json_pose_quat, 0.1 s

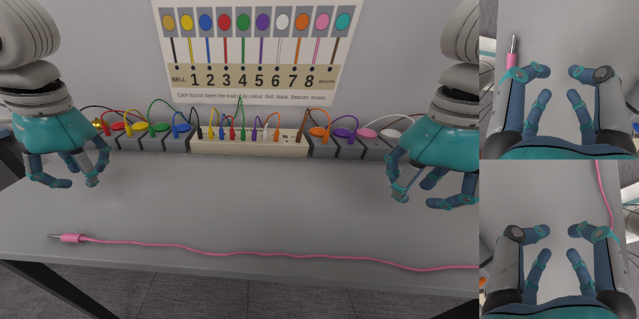R 360 -278 84, 6 -21 -98, -34 91 -22, 34, tips 0 -24 123, 24 0 123, 0 23 123, -24 0 124. L 401 282 82, 9 19 -98, 51 83 21, 35, tips 0 24 123, 24 0 123, 0 -24 123, -24 0 123. Base. Head 0 35. Camera 165 0 279, 82 0 -57, 0 -100 0
{"right": {"position": [0.360, -0.278, 0.084], "rotation": [0.013, -0.175, 0.978, -0.110], "gripper": 0.034, "thumb": [0.000, -0.024, 0.123], "index": [0.024, 0.000, 0.123], "middle": [0.000, 0.023, 0.123], "ring": [-0.024, 0.000, 0.124]}, "left": {"position": [0.401, 0.282, 0.082], "rotation": [0.016, 0.268, 0.957, 0.105], "gripper": 0.035, "thumb": [0.000, 0.024, 0.123], "index": [0.024, 0.000, 0.123], "middle": [0.000, -0.024, 0.123], "ring": [-0.024, 0.000, 0.123]}, "base": [0.000, 0.000, 0.000], "head": [0.001, 0.610]}

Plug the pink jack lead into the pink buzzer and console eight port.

{"right": {"position": [0.327, -0.320, 0.078], "rotation": [-0.026, -0.221, 0.962, -0.156], "middle": [0.000, 0.024, 0.123], "ring": [-0.025, 0.000, 0.124]}, "left": {"position": [0.370, 0.280, 0.076], "rotation": [-0.019, 0.305, 0.940, 0.154], "thumb": [0.000, 0.025, 0.124], "index": [0.023, 0.000, 0.123]}}
